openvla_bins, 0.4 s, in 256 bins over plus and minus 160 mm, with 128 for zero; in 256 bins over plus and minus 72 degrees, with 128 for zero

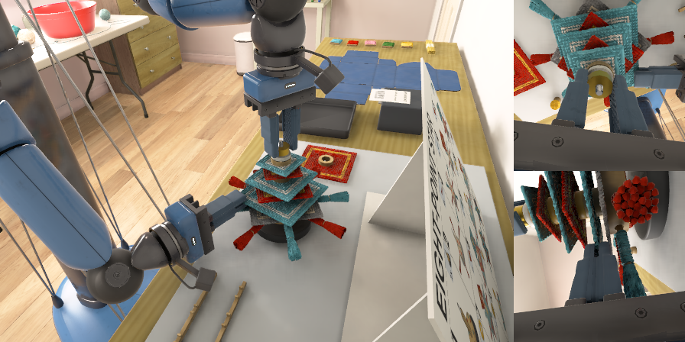R -35 52 597, 74 -43 52, 6 80 59, 3. L 39 -43 548, 6 80 60, -85 35 -39, 26. Base. Camera 473, -6 -80 -59

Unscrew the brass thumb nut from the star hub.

128 128 128 128 128 128 1 128 128 128 128 134 133 103 128 128 128
